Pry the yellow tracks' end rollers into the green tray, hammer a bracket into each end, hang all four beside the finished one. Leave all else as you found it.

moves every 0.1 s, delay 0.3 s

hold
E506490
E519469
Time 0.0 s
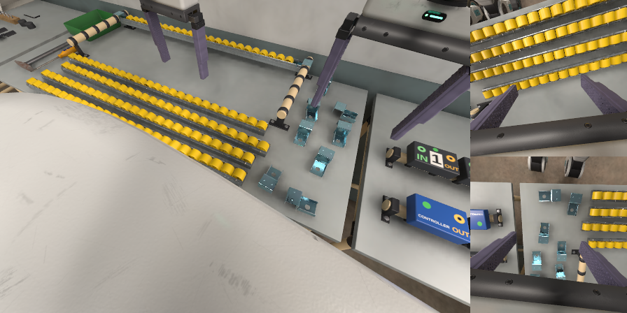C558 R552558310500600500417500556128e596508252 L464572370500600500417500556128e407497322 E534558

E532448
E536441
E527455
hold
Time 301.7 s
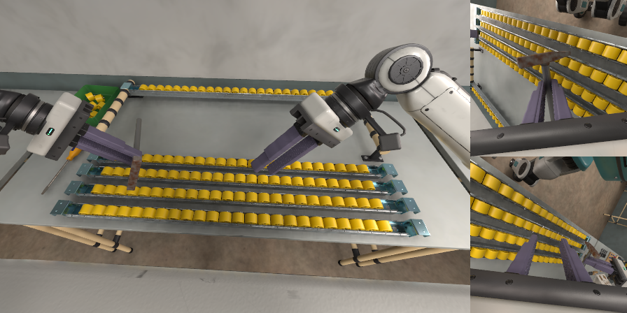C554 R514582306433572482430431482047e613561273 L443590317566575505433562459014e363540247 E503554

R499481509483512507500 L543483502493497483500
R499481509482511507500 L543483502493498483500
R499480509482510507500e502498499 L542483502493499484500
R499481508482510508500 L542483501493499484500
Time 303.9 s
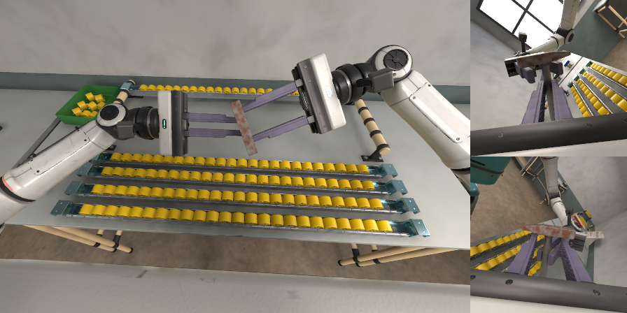C554 R501561314407530477463436567047e609565274 L505567320600501495496571430014e387575268 E503554

L501500499
hold
hold
hold
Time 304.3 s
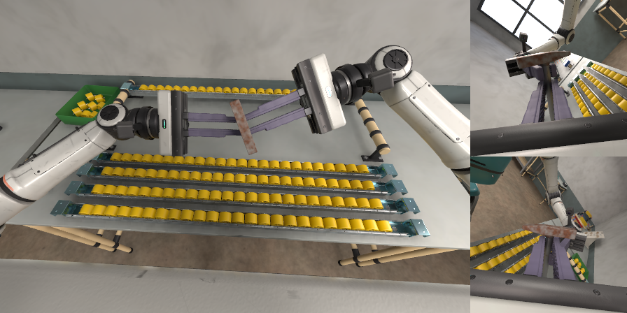C554 R501562314407530477462436567015e609565274 L505566320600500496497571429014e387575268 E503554

hold
hold
L500500499500500500533
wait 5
R504499500 L494501501501500501500
R514498502501500499500 L479501502502500501500
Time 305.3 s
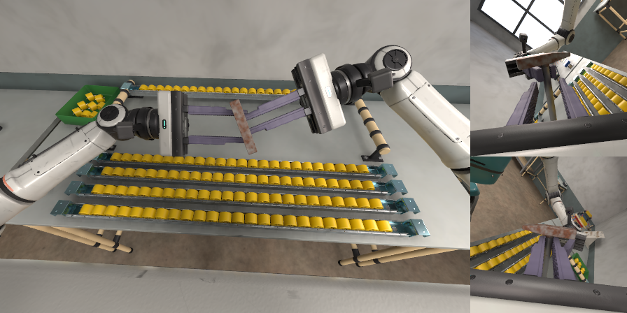C554 R501562314407530477463436567015e609565275 L505566320600500496497571429047e387575268 E503554

R527501505503499497500 L472504502505501503500
R539509505506498492500 L482511503513502508500
R548517505508498488500 L495516504521503512500
R552520506509498487500 L502519505525504515500
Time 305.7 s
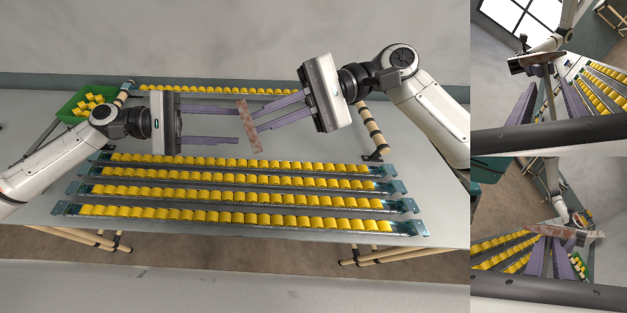C554 R507562316408532477461436566015e611564273 L498567320600502495495573432047e383573266 E503554

R552520506509498487500 L504520505526505516500
R551519506509497487500 L504520505526506516500
R551519506509497487500 L504520505525508516500
R552519506509497487500e513485489 L504521505524510516500
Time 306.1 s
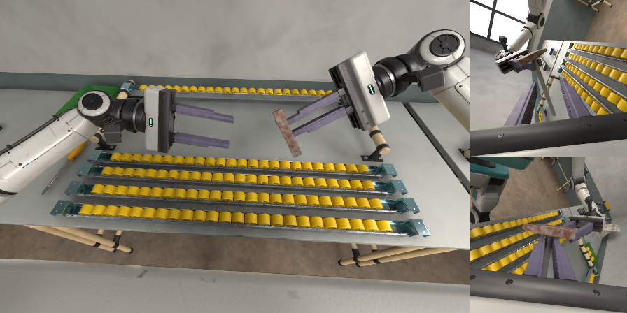C554 R529570318417551480447436556015e618558268 L497575322597525494475589462047e383570270 E503554

R552519506508497486500 L503521505524511516500e508490518
R552519505508497486500 L503520505523513516500e510489519
R552519505508496486500 L503519505522514516500
R553519506507496486500 L503519505521515516500
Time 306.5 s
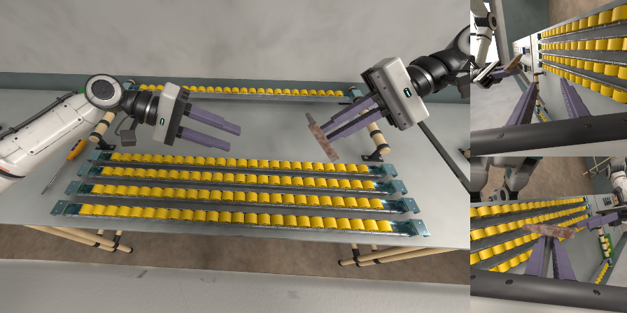C554 R551578321429569484433442546015e624552263 L499584325587549495451587501047e387566277 E503554

R553518506507496486500 L502519505520517516500
R553517506507496486500 L502519505519518516500
R553517507507496486500 L502519505518519516500
R553517506507495486500 L501519505517520516500
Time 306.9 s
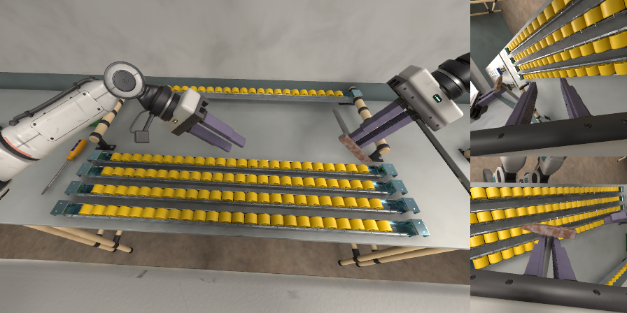C554 R575587323446584489419453535015e627548259 L500593327571570495437567540047e393562286 E503554

R553517506507495486500 L501519505516521516500
R553517506506495486500 L501518505514522516500
R553517507505495485500 L501517505512523517500
R553517507505495485500 L501517505511524517500
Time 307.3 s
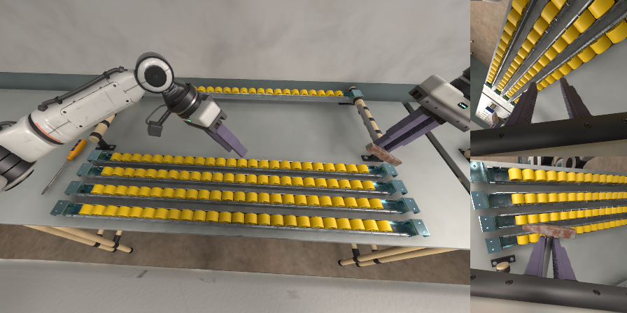C554 R598595326465594495409467525015e629546256 L501601329551586497442537573047e402558294 E503554

R553516506506495485500 L501517505509524517500
R554515506506495485500 L501517505508525516500
R554515506505495485500e503496495 L501516505506525516500
R553515507504495485500 L500517505505524516500
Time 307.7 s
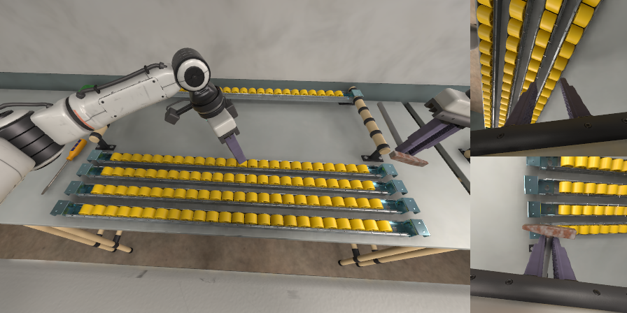C554 R621602329486599501402486516015e630546254 L501609331527596498467512594047e416554302 E503554

R550515507504496486500 L500518504504521514500e530492507
R544517505504496488500 L500520503502513509500e519498503
R533519504503497491500 L500523501501506504500
R516521502501499495500 L500525500
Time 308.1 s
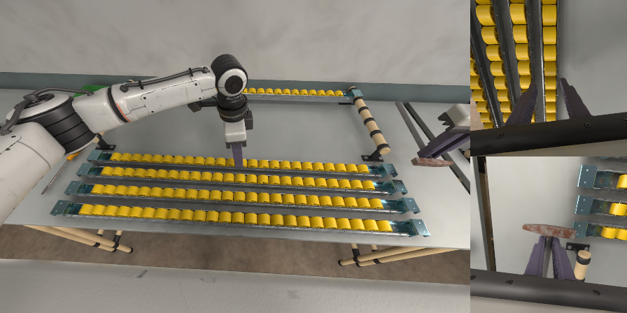C554 R644610331508600506401507508015e630545253 L501616334503600499501501600047e429550306 E503554

R502519501501500498500 L500522500
R499511501 L500512500
R499502500
hold
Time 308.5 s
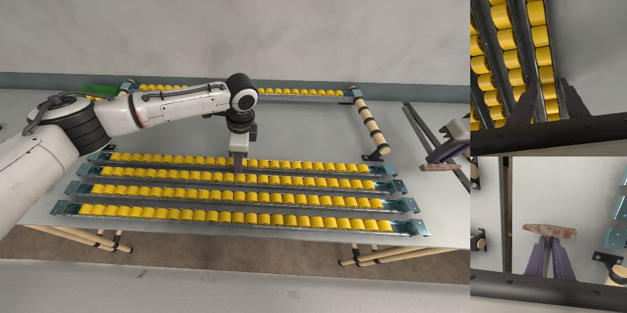C554 R653618332516598509401516506015e630547252 L501626334499600500506500600047e432554305 E503554

hold
hold
hold
hold
R499498501
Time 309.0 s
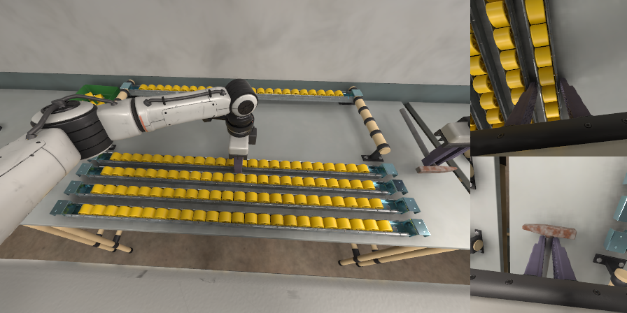C554 R653619332516598509401515506015e630548252 L501627334500600500506500600047e432554305 E503554

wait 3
R500498500500500499500 L500500499500500500460
R500498499499501498500 L500500500500500500460
R499498500 L500500500500500500460
L500500500500500500460
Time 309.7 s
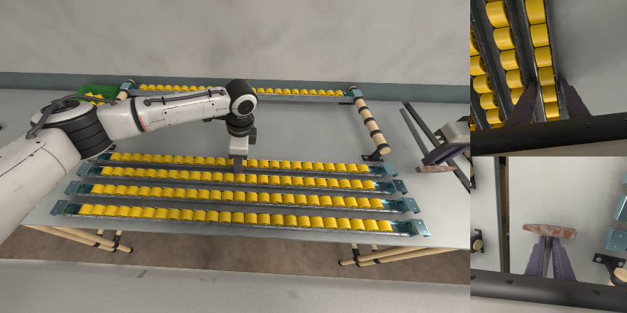C554 R653619333517598509401516506015e630548252 L501627334500600500506500600047e432554305 E503554

hold
R493500500
R458505502
R434508503
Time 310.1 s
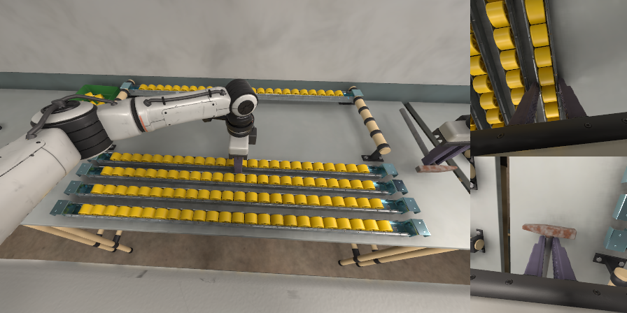C554 R652619333518598508402517506015e630548253 L501627334500600500506500600040e432554305 E503554

R485501501
R545493497e503491497
R513497499
R454505503
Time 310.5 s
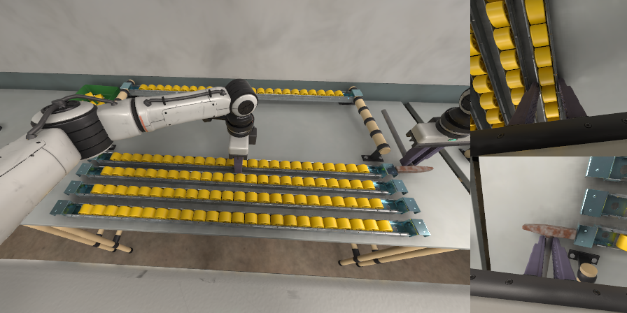C554 R639621333519598508402519506015e630550253 L502627334500600500506500600040e433554305 E503554

R485500501
R554491497
R559491495
R523496498
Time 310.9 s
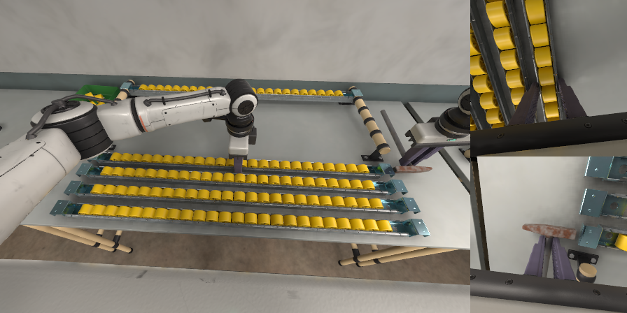C554 R638621333519598508402519506015e630549253 L502627334500600500506500600040e433554305 E503554

R502497501
hold
hold
hold
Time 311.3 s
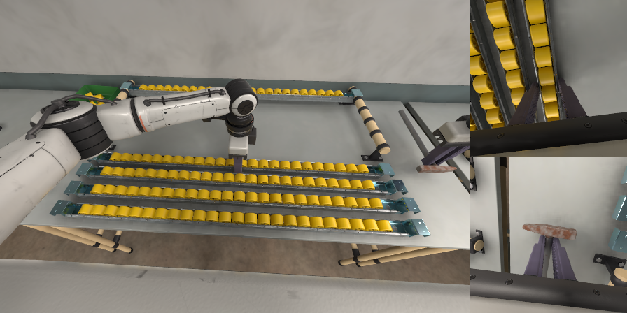C554 R652618332518598508402517506015e630548253 L502627334500600500506500600040e433554305 E503554

L500500499500500500510
L500500499500500500507
hold
hold
hold
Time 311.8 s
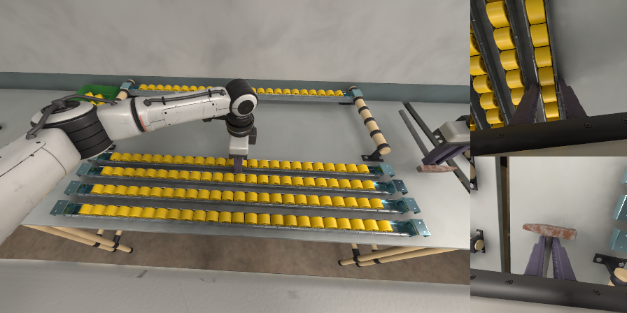C554 R652619332518598508402517506015e630548253 L501627334500600500506500600040e432554305 E503554

hold
R500499492 L500490501
R500499479 L500471501
R499499468 L499467488
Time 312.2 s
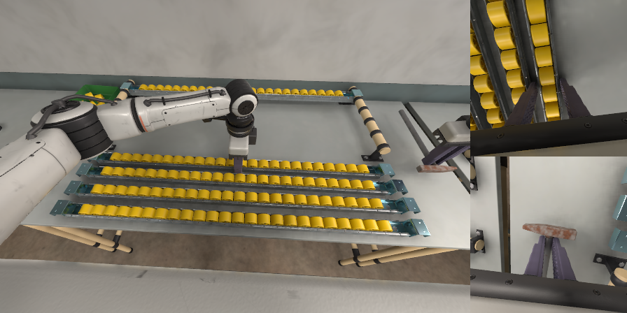C554 R652619332518598508402517506015e630548253 L501627334500600500506500600047e432554305 E503554

R499498465 L498480465
R499498473 L497498460e487501498
R499498488 L498512473500501500500
R500500498 L499522488
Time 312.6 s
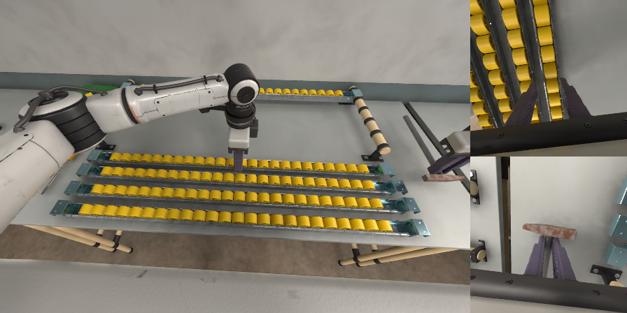C554 R652619321518598508402518506015e634543241 L501616327500600500506500600047e429551306 E503554

L500527496
L499521499
L500510499
hold
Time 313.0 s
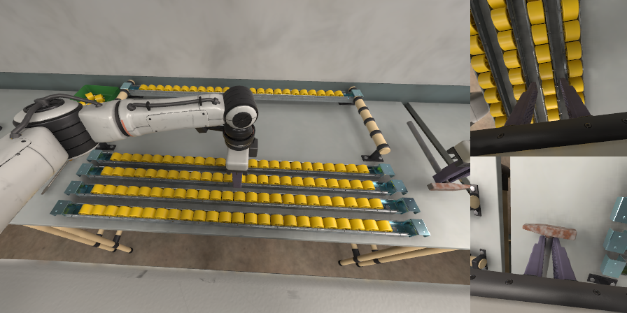C554 R652619317518598508402517506015e635542238 L501624320500600501506499600047e427555304 E503554

L500500500
hold
R500498500502500498500 L500500500500500500460
R500499501503500494500 L500500500500500500460
R500499501502500493500 L500500500500500500460
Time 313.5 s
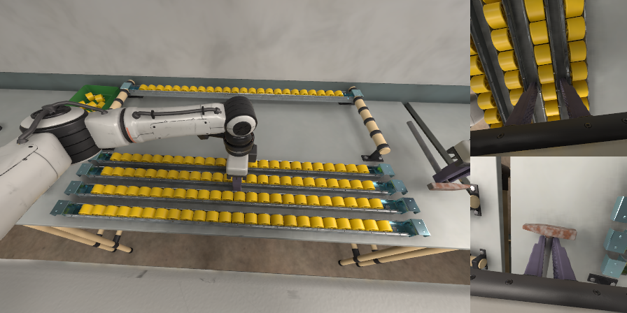C554 R652619318518598508402517506015e635542238 L501627320500600500507500600047e427556304 E503554

R499499501501500496500
L500500500500500500460
L500500500500500500490
R476503501 L500500500500500500490
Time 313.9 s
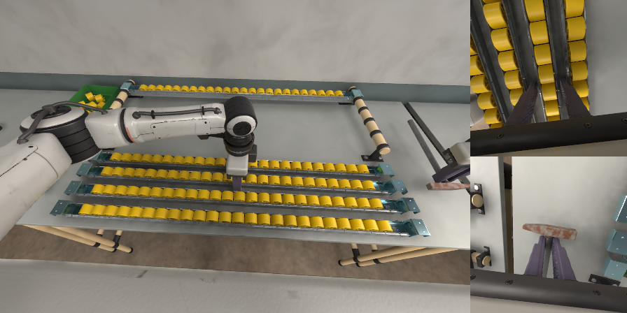C554 R652619318525596510403524507015e635541237 L501627320500600500507500600039e427556304 E503554

R434509504 L500500500500500500490
R450506503
R526495499
R540493497
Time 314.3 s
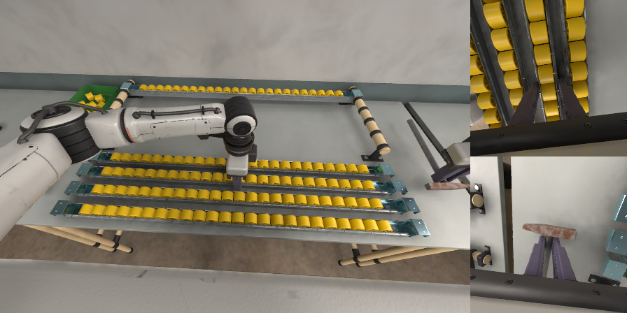C554 R645620319525596511403524508015e634543239 L501627320500600500506500600040e427556304 E503554

R473502500
R458504503
R527495499
R569490495
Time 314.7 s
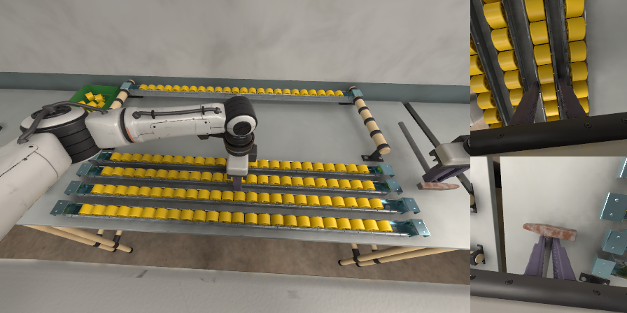C554 R643620319524596510403524508015e634543239 L500627320500600500506500600040e427556304 E503554

R545492496
hold
hold
hold
